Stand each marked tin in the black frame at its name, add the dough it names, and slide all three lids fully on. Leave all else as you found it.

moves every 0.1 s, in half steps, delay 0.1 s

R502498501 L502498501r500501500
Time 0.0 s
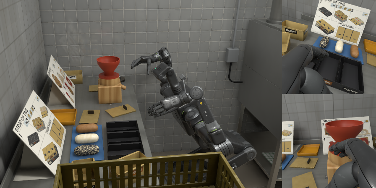C524 R499667727463564432408464516096t515488623i521606624m504606625r487607622l472604602e549684825 L523676602446564554575508566096t515512623i521394624m504394625r487393622l472396602e602712563

R497498507503500499500t500506501i500494501m500494500r500494500l500496502 L496496505496500498500t500494501i500506501m500506500r500506500l500504502
R491498520507498499500t500511501i500489501m500488500r500488500l500491504 L485494509491500496500t500489501i500511501m500512500r500512500l500509504
R486496531512498499500t500511501i500488501m500488500r500488500 L478490514485500493500t500489501i500512501m500512500r500512500e585402550
R472496547520498496500t500512500i500488500m500488500r500488500 L469490514481508493500t500494500i500505500m500510500r500510500e544408542
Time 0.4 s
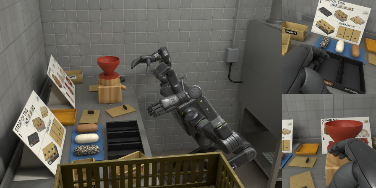C524 R498667729464566434408464514086t515496624i521597626m504598625r488598622l472598605e548685825 L521676603447568551575509565086t515504624i521403626m504402625r487402622l472402605e612705567

R454496562531498495500t500512500i500489500m500488500r500488500l501495503 L460490510475514493500t500495500i500504500m500505500l501504502e514416533
R442500577537496495500t500512500i500489500m500488500r500488500l501491503 L456494504473518492500t500494501m500501500
R437504583539494496500t500513500i500489500m500488500r500488500l501486503 L455500501472520494500t500499500i500499500m500501500
R435512584538494498500t500511500i500488500m500488500r500488500l500484501 L459502499470520497500t500497500i500501500
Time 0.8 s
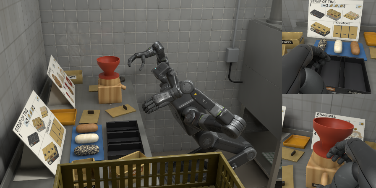C524 R488667743468580450406465504058t515510624i521583626m504583625r488583622l473590609e544688826 L514675604457579543582515555073t515497625i521408626m504408625r488409622l473407607e617687574

R435516584539492501500t500510500i500488500m500488500r500488500l500488500 L463500494468518503500t500489500i500506500m500504500
R433520584541492501500t500509500i500494500m500495500r500495500l500490500 L468498492473520505500t500501500i500499500m500501500
R433520584540494503500t500502500i500496500m500495500r500496500l500495500 L476498491480524506500t500502500i500501500l500501500
R433520575538496504500t500503500i500498500 L484500491487526505500i500499500
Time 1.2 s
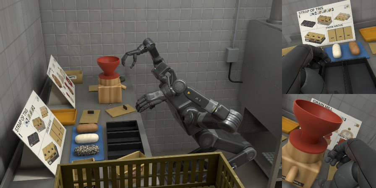C524 R474672762471591472406467489034t515522624i521571626m504572625r488572622l473574609e538692827 L506676603461587532589525538068t515493625i521410626m504411625r488409622l473407608e612680576

R434522566535494505500i500497499m500498499 L492500494491522505500l500501501
R445522552527494504500t500499500i500499500m500499500 L497498497497514503500l500501501
R463516533517496501500t500501500
R479508517510498502500t500501500 Ll500499500
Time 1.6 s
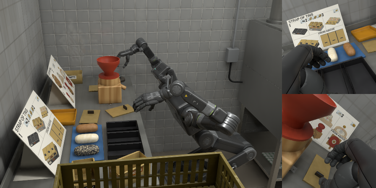C524 R461677775470595491408469478032t515522624i521569625m504569625r488570622l473572609e534694827 L504676601464587532592529524071t515496625i521410626m504410625r488409622l473408608e609682573

Rt500502500
hold
hold
hold
hold
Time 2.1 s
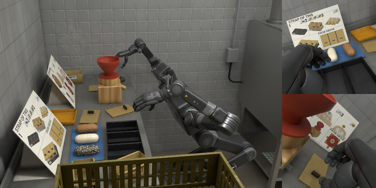C524 R459678776469595493408468476030t515524624i521569626m504569625r488570622l473572609e534695827 L504676601464587532592529525071t515496625i521410626m504410625r488409622l473408608e609682573

R504496500
hold
R504496500 L504496500
hold
hold
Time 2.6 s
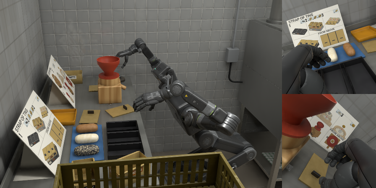C524 R459677776469595493408468477030t515524624i521569626m504569625r488570622l473572609e534695827 L504676601464587532592529525071t515496625i521410626m504410625r488409622l473408608e609682573

L502500501
hold
R502500501 L500500500
Re499498502 Le503494499
hold
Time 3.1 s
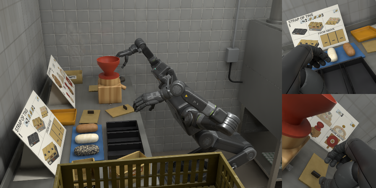C524 R459677776469595493408468477030t515524624i521569626m504569625r488570622l473572609e534695827 L504676602464587532592529525071t515496625i521410626m504410625r488409622l473408608e609683573

R503498499500500500500e498494504 Le505488498
Re497496505 L503502499e506488496
Re497494505 Le508484497
Re497498505 Le508484497
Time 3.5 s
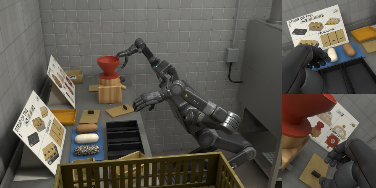C524 R459677776469595493408469477030t515524624i521569626m504569625r488570622l473572609e534694828 L504676601463587532592530525071t515496625i521410626m504410625r488409622l473408608e610680573

Re497498505 L500500500e508480497
Re497496505 L500500500e510478498
R502500501e494500504 Le510476498
Re492502503 Le511476496
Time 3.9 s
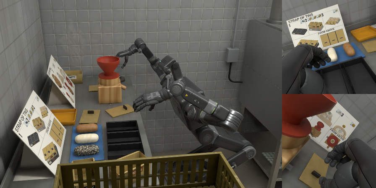C524 R459677776469595493408468477030t515524624i521569626m504569625r488570622l473572609e533693829 L504676602464587532592529525071t515496625i521410626m504410625r488409622l473408608e612677572

Re488504501 Le511472496
Re486508498 Le512470497
Re481514493 Le512468499
Re483518490 Le512466499
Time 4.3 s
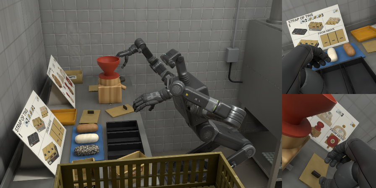C524 R459677776469595493408468476030t515524624i521569626m504569625r488570622l473572609e531695829 L504676601464587532592529525071t515496625i521410626m504410625r488409622l473408608e614671571

Re481518484 Le512464499
Re488516483 Le512462499
Re492512483 Le512458499
Re500508485 Le511458501
